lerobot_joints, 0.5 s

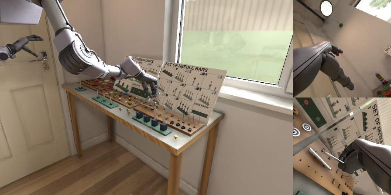R joints -22 37 98 -8 -52 36, 355 -563 102, -10 -39 -92, 95 -31 3, 4, tips 15 39 123, 21 58 125, 5 57 125, -12 42 56, -28 40 51. L joints -57 15 135 0 28 0, 289 256 339, 92 -15 -37, -34 20 -92, 96, tips 15 12 123, 26 -105 124, 5 -106 125, -16 -106 122, -40 -102 103. Torso joints 662. Base. Camera -482 -909 434, 85 39 -35, 42 -91 1
{"right_j1.pos": -22.4, "right_j2.pos": 37.4, "right_j3.pos": 98.2, "right_j4.pos": -7.7, "right_j5.pos": -51.5, "right_j6.pos": 36.3, "right_grip.pos": 4, "right_thumb_x.pos": 14.8, "right_thumb_y.pos": 38.7, "right_thumb_z.pos": 123.0, "right_index_x.pos": 21.4, "right_index_y.pos": 58.0, "right_index_z.pos": 124.6, "right_middle_x.pos": 5.0, "right_middle_y.pos": 57.0, "right_middle_z.pos": 124.5, "right_ring_x.pos": -11.7, "right_ring_y.pos": 42.4, "right_ring_z.pos": 55.6, "right_little_x.pos": -27.7, "right_little_y.pos": 39.7, "right_little_z.pos": 50.7, "left_j1.pos": -57.5, "left_j2.pos": 14.6, "left_j3.pos": 134.9, "left_j4.pos": 0.5, "left_j5.pos": 28.5, "left_j6.pos": -0.5, "left_grip.pos": 100, "left_thumb_x.pos": 15.0, "left_thumb_y.pos": 12.0, "left_thumb_z.pos": 123.1, "left_index_x.pos": 25.9, "left_index_y.pos": -105.5, "left_index_z.pos": 124.4, "left_middle_x.pos": 5.0, "left_middle_y.pos": -106.2, "left_middle_z.pos": 125.3, "left_ring_x.pos": -16.1, "left_ring_y.pos": -106.3, "left_ring_z.pos": 121.7, "left_little_x.pos": -39.7, "left_little_y.pos": -102.0, "left_little_z.pos": 103.2, "t1.pos": 661.9, "forward.pos": 0.0, "left.pos": 0.0, "turn_left.pos": 0.0}

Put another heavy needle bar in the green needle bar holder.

{"right_j1.pos": -32.2, "right_j2.pos": 27.9, "right_j3.pos": 94.7, "right_j4.pos": -55.3, "right_j5.pos": -60.2, "right_j6.pos": 39.9, "right_grip.pos": 0, "right_thumb_x.pos": 17.0, "right_thumb_y.pos": 54.9, "right_thumb_z.pos": 117.1, "right_index_x.pos": 20.4, "right_index_y.pos": 49.8, "right_index_z.pos": 121.5, "right_middle_x.pos": 5.0, "right_middle_y.pos": 48.1, "right_middle_z.pos": 120.4, "right_ring_x.pos": -11.6, "right_ring_y.pos": 42.4, "right_ring_z.pos": 55.5, "right_little_x.pos": -27.4, "right_little_y.pos": 39.8, "right_little_z.pos": 50.6, "left_j1.pos": -57.5, "left_j2.pos": 14.6, "left_j3.pos": 134.9, "left_j4.pos": 0.4, "left_j5.pos": 28.4, "left_j6.pos": -0.5, "left_grip.pos": 100, "left_thumb_x.pos": 15.0, "left_thumb_y.pos": 11.9, "left_thumb_z.pos": 123.1, "left_index_x.pos": 25.9, "left_index_y.pos": -105.4, "left_index_z.pos": 124.4, "left_middle_x.pos": 5.0, "left_middle_y.pos": -106.2, "left_middle_z.pos": 125.3, "left_ring_x.pos": -16.1, "left_ring_y.pos": -106.3, "left_ring_z.pos": 121.7, "left_little_x.pos": -39.7, "left_little_y.pos": -102.0, "left_little_z.pos": 103.2, "t1.pos": 661.9, "forward.pos": 0.0, "left.pos": 0.0, "turn_left.pos": 0.0}
